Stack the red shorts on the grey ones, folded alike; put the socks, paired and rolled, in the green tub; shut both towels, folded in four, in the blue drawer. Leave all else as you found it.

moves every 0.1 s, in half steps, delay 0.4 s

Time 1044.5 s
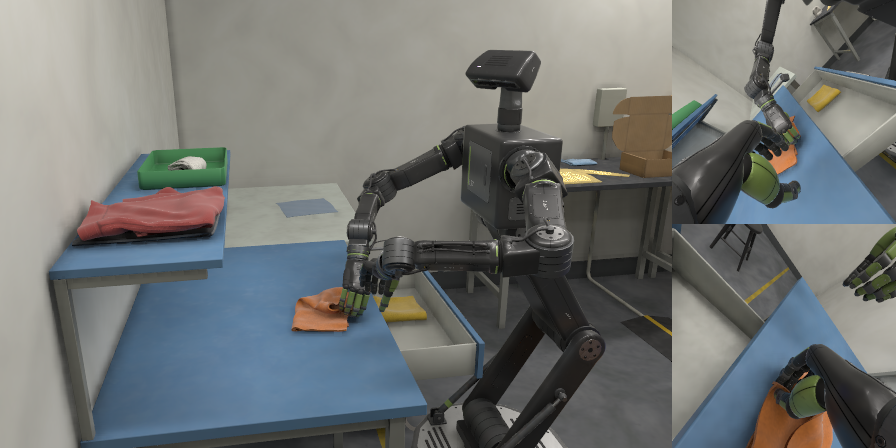C519 R509683609476597503513506401002t515540623i521557624m504558624r487555622l473557609e533622704 L523652563484596522507523403046t515484624i521422625m504423626r487422621l472420610e603606520

R502496501t501508497i500494498m500498500r500499500
Rt501509497l500499500
hold
Rt501510497i499493498
Rm500498500r500499500
hold
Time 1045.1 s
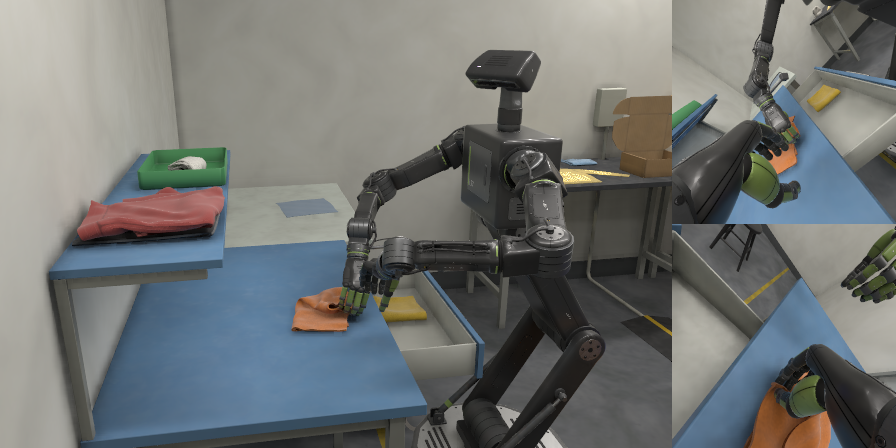C519 R509682609476597503513506401001t515540623i521557625m504557624r487554622l473555609e532621705 L523652563484596522507523403046t515484624i521422625m504423626r487422621l472420610e603606520

Rt501511496i499491497m500497499r500498500l500499500
R502490504
R501474508t501510496i500492497
R499462512498500499500t501510497l500499500
R498460513498500496500t501509497i500493498
R500464517498500496500
R500464520495500496500t501508497
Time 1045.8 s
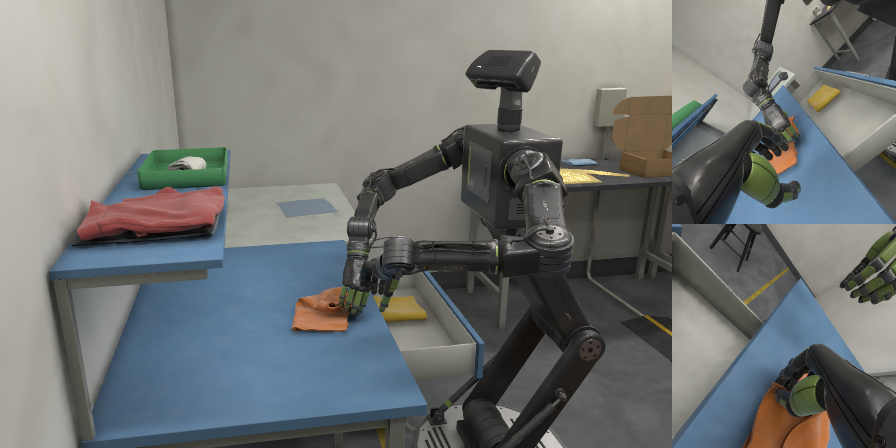C519 R509680610476597503513506401000t515541623i520557625m504556624r487552622l473554609e532621705 L523652563484596522507523403046t515484624i521422625m504423626r487422621l472420610e603606520

R499464522494498495500t500507498m501499500
R497466525494498495500t500505498i499494498
R497468528492498497500t500504498i500495498
R498470530492498497500t500503499i500496499r500499500
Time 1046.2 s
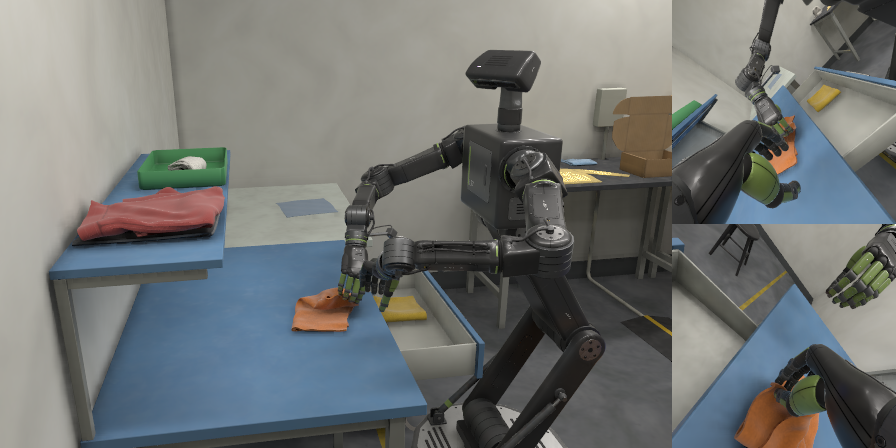C519 R509672612479598501514504401000t515541623i521557626m504555624r487551622l473553609e531618709 L523652563484596522507523403046t515484624i521422625m504423626r487422621l472420610e603606520

R497472532492500494500t500503499
R495476534490500493500t500506499i499495499
R496478536487498493500t500506498
R495478538487498493500t500505499e509496539
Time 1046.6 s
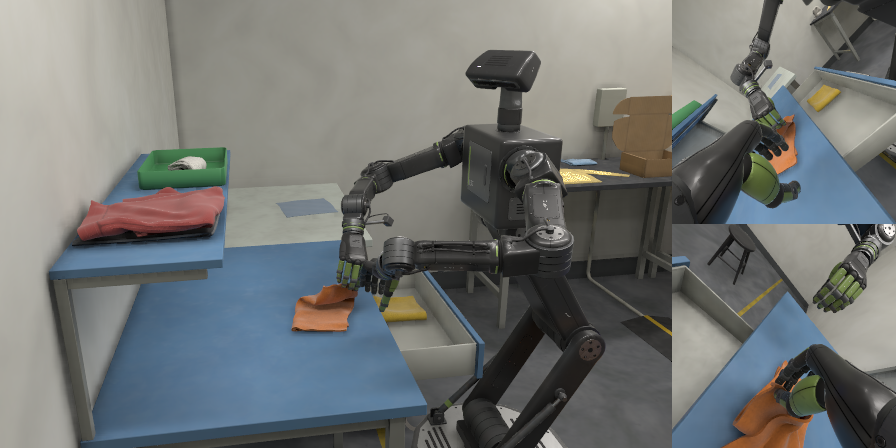C519 R508666618481598496515499401001t515540623i521556625m504555625r487551622l473553609e531616716 L523652563484596522507523403046t515484624i521422625m504423626r487422621l472420610e603606520

R495480538489498492500t500503499l500499500
R494482540489498492500t500502499i500496498
R494488540487498493500t500502500i500497499
R494494540487498493500t500501500
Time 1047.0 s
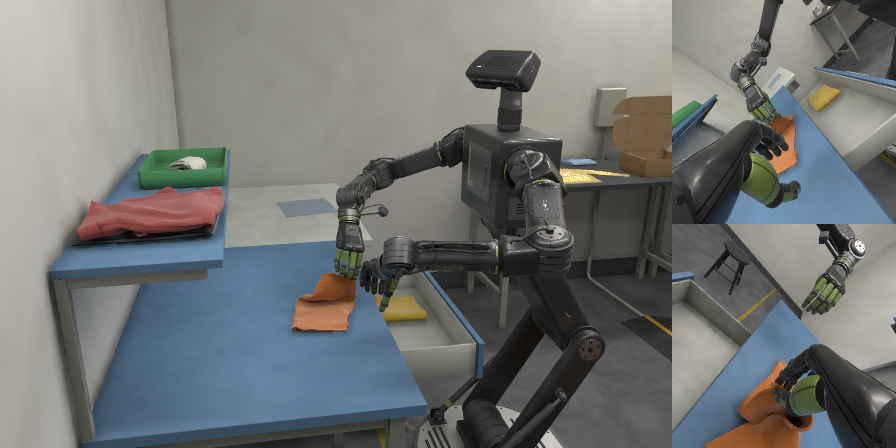C519 R507661625486598488516490402001t515540624i521556626m504555625r487551622l473553609e533616724 L523652563484596522507523403046t515484624i521422625m504423626r487422621l472420610e603606520

R492498541486498492500m499500500
R492500541486498492500
R492500541485500494500r500499500
R492502541483500493500
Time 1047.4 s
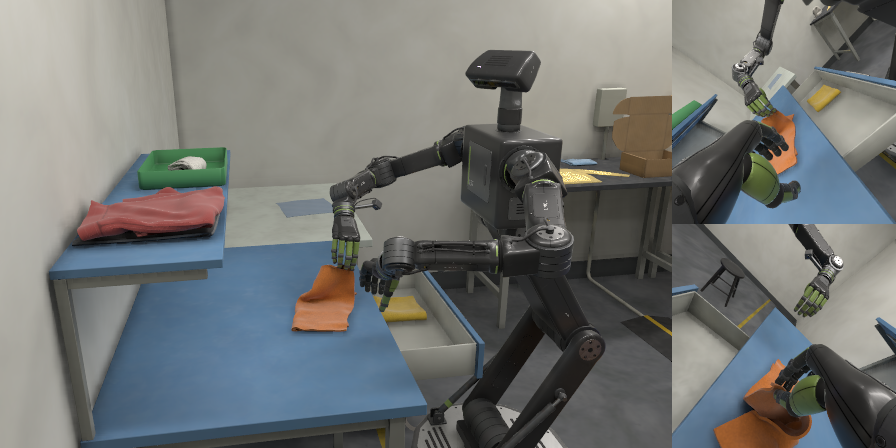C519 R506658631491598480516481403001t515539624i521556626m504555625r487551622l472552609e536616733 L523652563484596522507523403046t515484624i521422625m504423626r487422621l472420610e603606520

R491506543484498491500t500501500
R491508543484498491500
R494508535487498493500
R497504518494500498500l500499500
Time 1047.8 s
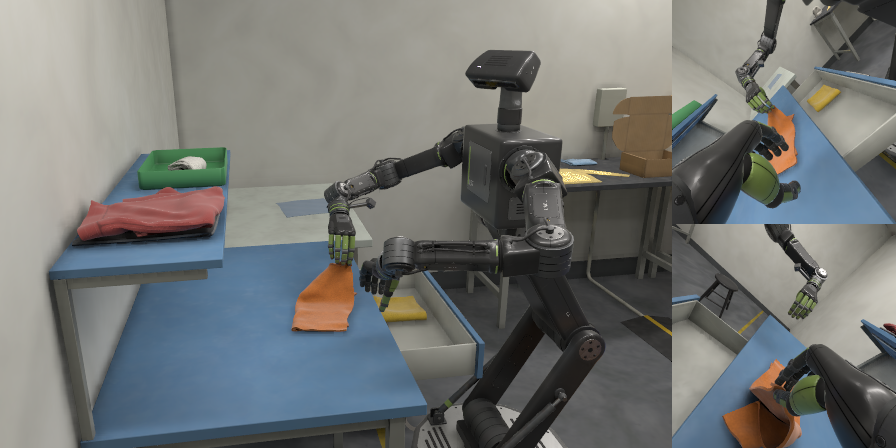C519 R504658640496595469516470406002t515539624i521556626m504555625r487550622l472552609e541619740 L523652563484596522507523403046t515484624i521422625m504423626r487422621l472420610e603606520

hold
hold
hold
hold
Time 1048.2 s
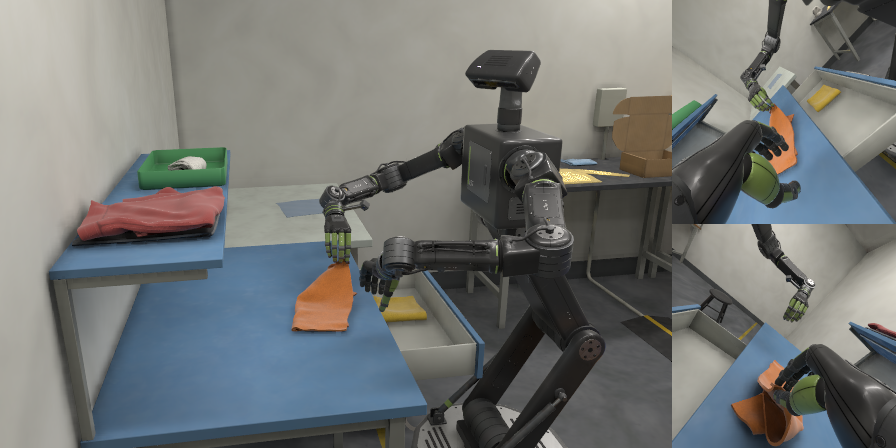C519 R502659648503591458515458410002t515538625i521556626m503555625r487550622l472552609e546623744 L523652563484596522507523403046t515484624i521422625m504423626r487422621l472420610e603606520

R503498502
L493500510t500501500m500499500r500499500
L477508525494504501500
L464514536492506501500i500499500l500499500
L462518542493506500500
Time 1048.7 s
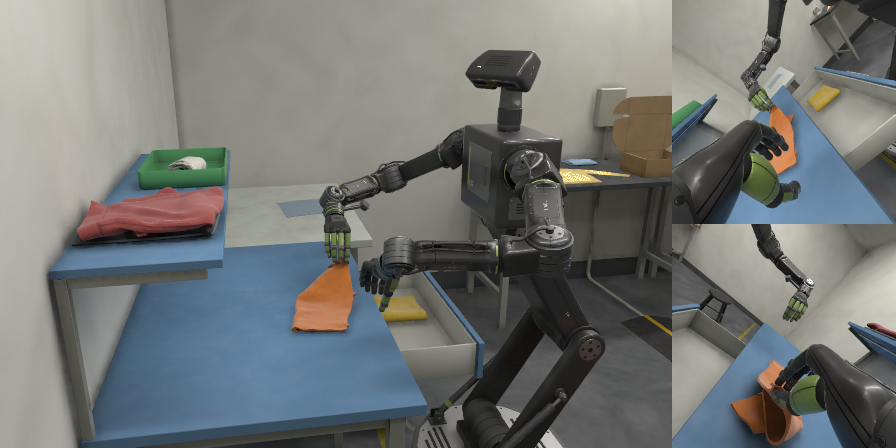C519 R502659648502591458515458410002t515538625i521556626m503555625r487550622l472551609e546623744 L523652563484596522507523403046t515484624i521422625m504423626r487422621l472420610e603606520

L466520540493506500500t500501500m500499500r500499500l500498500
L468520538492506501500
L470524535492506501500t500501500i500499500
L471526536493506503500
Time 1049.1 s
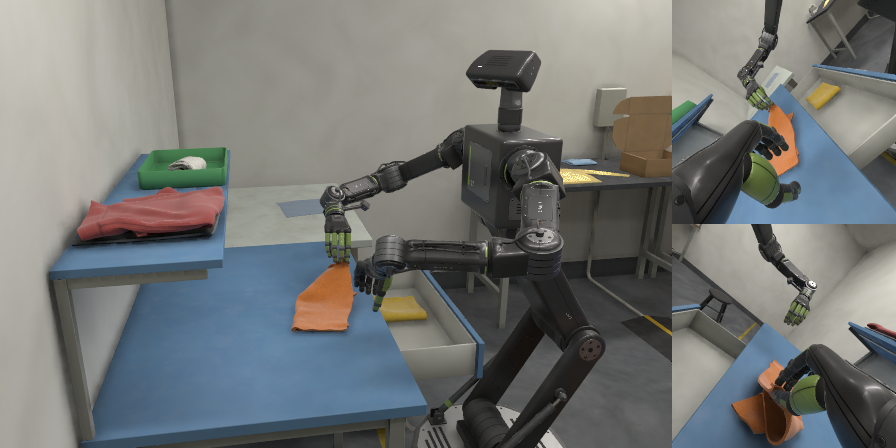C519 R502659648502591458515458410002t515538625i521556626m503555625r487550622l472551609e546623744 L519654567484597519505520402048t515485624i521422625m504422626r487421621l472420610e597608522

L474526536493506503500t500501500i500499500m500499499r500499500
L477528535492506501500e462508525
L479530532493506500500t500501500i500499500m500499500r500498500l501499500e464506526
L481532530494504501500t500501500
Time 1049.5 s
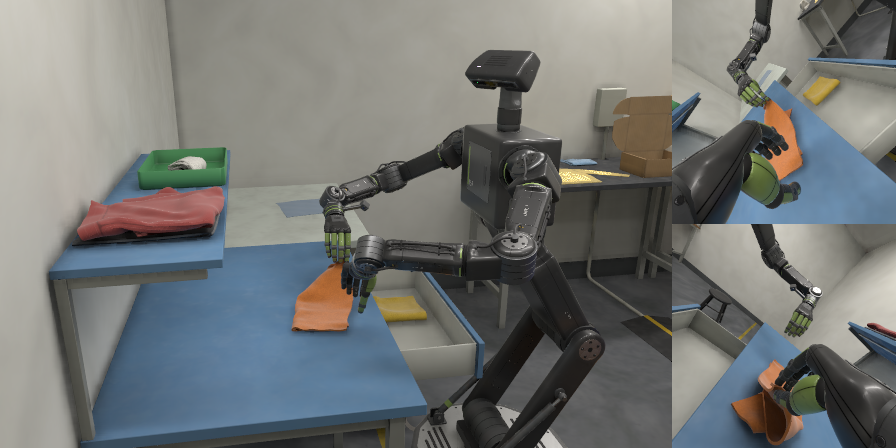C519 R502659648502591458515458410002t515538625i521556626m503555625r487550622l472551609e546623744 L511660575485598515500515401049t515485624i521421625m504421626r487421621l472418610e587612528

L484534533496502502500t500502500i500498500m500499500l500498500
L486536529m500499500
L487540528m500498500r500499500
L490544527500500500500
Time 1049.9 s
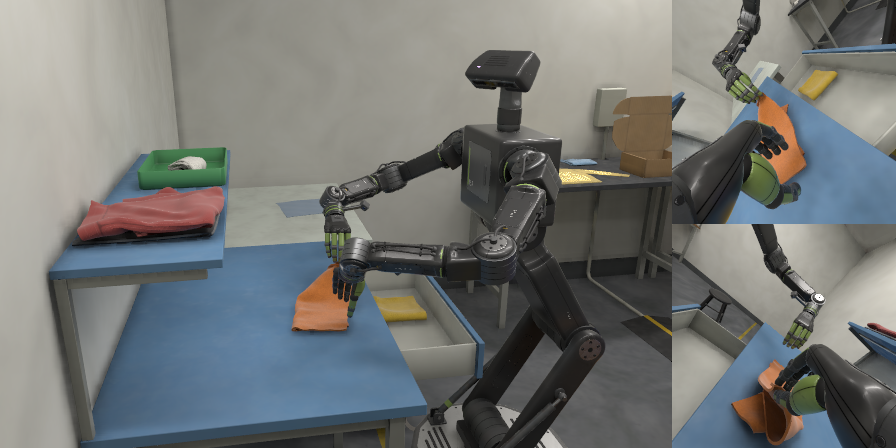C519 R502659648502591458515458410002t515538625i521556626m503555625r487550622l472551609e546623744 L505667583485598510495509401051t515486624i521420625m504420625r487420621l472418610e579615533

L494536523m500499500
L497516510
hold
hold
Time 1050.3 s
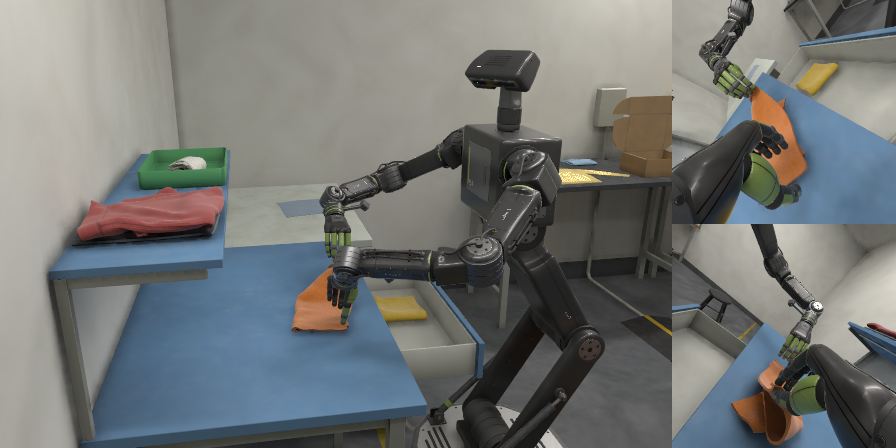C519 R502660648502591458515458410002t515538625i521556626m503555625r487550622l472551609e546623744 L501675589485598509494508400054t515488624i521419625m504419625r487419621l472416610e574619539

hold
L502498501
L502500501
L502504501
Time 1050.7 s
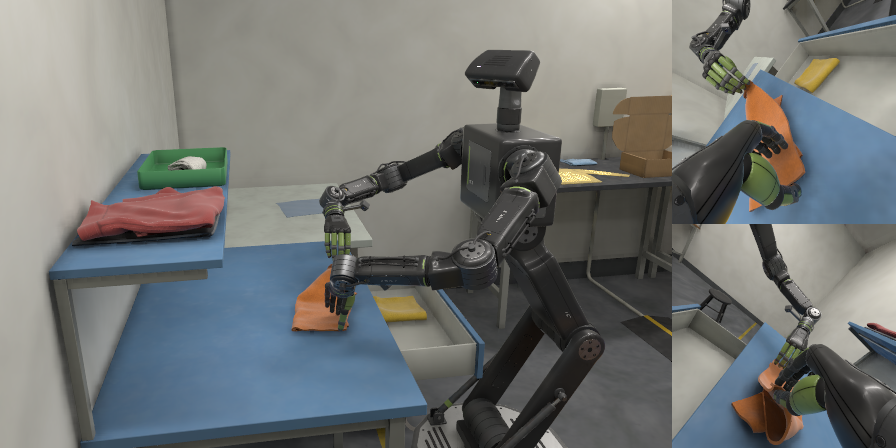C519 R502660648502591458515458410002t515538625i521556626m503555625r487550622l472551609e546623744 L500680592485599509494508400054t515488624i521419625m504418625r487418621l472416610e573621542

L502506501
L500506500
L500506500500498500500
L502506501
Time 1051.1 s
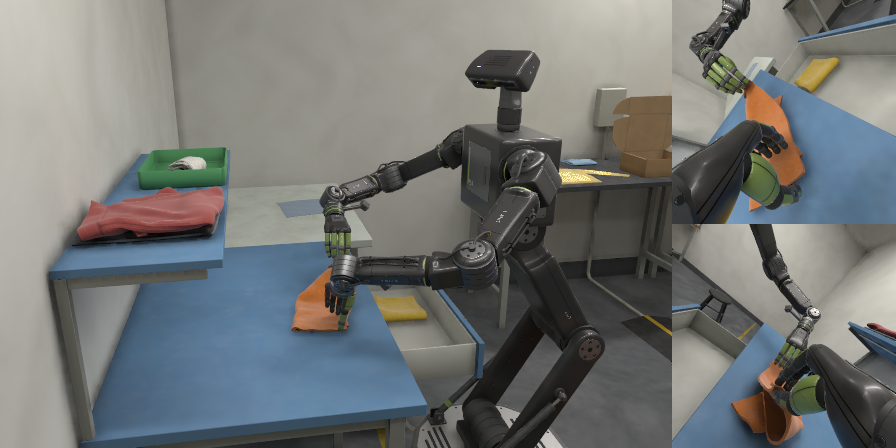C519 R502660648502591458515458410002t515538625i521556626m503555625r487550622l472551609e546623744 L500681592485598509494508400054t515488624i521419625m504418625r487418621l472416610e573622542

L500506503m500501500
L500506503
L502506501500498500500
hold
